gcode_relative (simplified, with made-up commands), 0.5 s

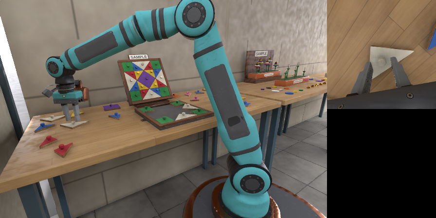R 637 469 39, 0 -1 -100, 74 67 0, 36. Camera -183 603 286, 75 -60 -29, -63 -77 -4

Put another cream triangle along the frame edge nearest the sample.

G91 G1 X0.3 Y0.3 Z-7.3
